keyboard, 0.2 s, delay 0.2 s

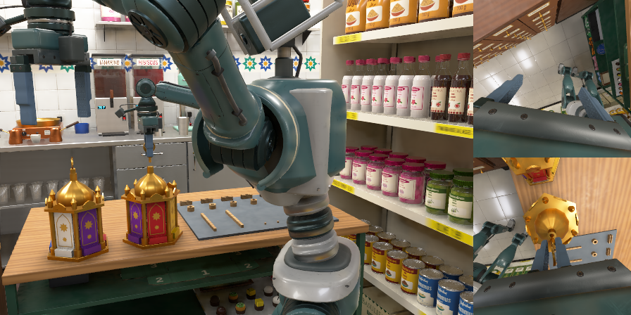R -287 243 1366, 1 100 0, -37 0 93, 14. L -276 54 658, 0 100 0, 31 0 95, 110. Base. Camera 538, 0 19 98, 100 1 0

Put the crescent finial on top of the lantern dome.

R> f8 x14
